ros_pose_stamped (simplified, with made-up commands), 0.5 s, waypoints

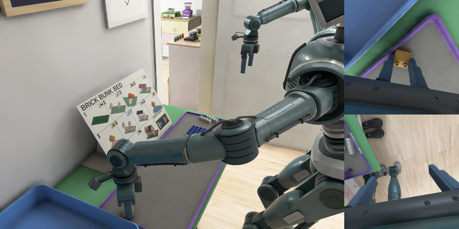R 380 -276 229, 0 0 -100, 0 -100 0, 110. L 459 579 31, 0 0 -100, 64 -77 0, 30. Base. Camera 54 998 675, 45 -75 -49, -86 -51 -1
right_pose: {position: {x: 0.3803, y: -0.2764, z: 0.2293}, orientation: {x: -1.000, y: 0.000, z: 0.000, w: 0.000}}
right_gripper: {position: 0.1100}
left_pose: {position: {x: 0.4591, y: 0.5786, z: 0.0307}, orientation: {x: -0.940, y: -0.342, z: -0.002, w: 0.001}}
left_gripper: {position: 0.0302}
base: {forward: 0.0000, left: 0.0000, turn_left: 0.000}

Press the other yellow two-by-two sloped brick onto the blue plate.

left_pose: {position: {x: 0.4538, y: 0.5513, z: 0.0783}, orientation: {x: -0.946, y: -0.324, z: -0.001, w: 0.001}}
left_gripper: {position: 0.0205}
base: {forward: -0.0001, left: 0.0001, turn_left: 0.000}
